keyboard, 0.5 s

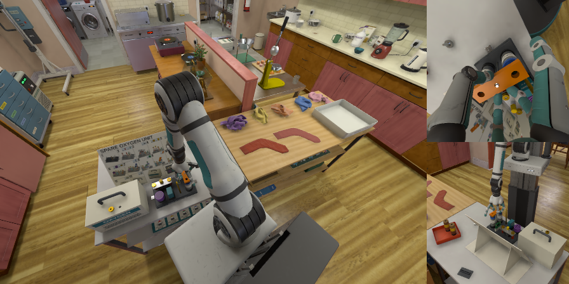R -175 856 463, 1 100 0, -92 1 -40, 35, tips 0 -26 146, 89 -29 145, 15 21 146, -15 21 146, -89 -29 145. Base. Camera 1018, 0 77 64, 100 0 0

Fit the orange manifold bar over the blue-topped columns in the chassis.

> f9 x15 thumb 0 -2 1 middle 2 0 0 ring -2 1 1
